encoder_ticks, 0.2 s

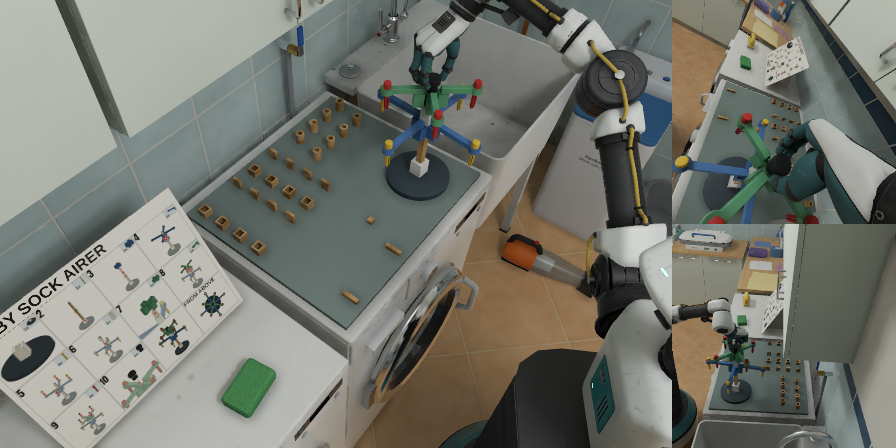R joints 0 125 50 156 -89 -63, 387 -614 1166, 0 0 -100, 83 56 0, 29, tips 15 23 125, 24 67 126, 6 67 126, -10 40 66, -21 39 59. Torso joints 232. Base. Camera 463 367 1901, 8 -61 -79, -99 -13 0
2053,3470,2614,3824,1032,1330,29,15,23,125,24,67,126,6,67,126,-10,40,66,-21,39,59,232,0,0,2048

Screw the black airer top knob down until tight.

2163,3430,2727,3704,1098,1476,12,16,37,122,23,59,124,6,62,124,-10,40,63,-21,39,56,232,0,0,2048
